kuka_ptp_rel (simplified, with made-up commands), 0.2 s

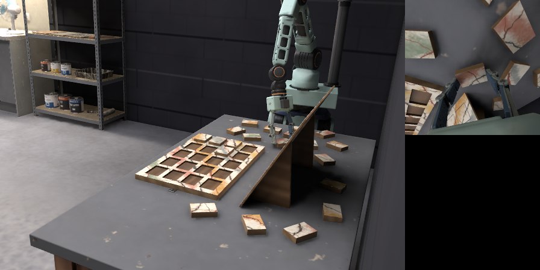R joints 23 31 7 129 56 15 -109, 453 -43 33, 26 21 -94, -62 79 0, 74. Torso joints 368. Base. Camera 2089 94 599, -90 -27 -33, -30 95 4

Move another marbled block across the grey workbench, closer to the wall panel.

PTP_REL {A1 0.64, A2 0.59, A3 0.82, A4 0.00, A5 0.62, A6 -0.69, A7 -0.79}
GRIP(68.7)
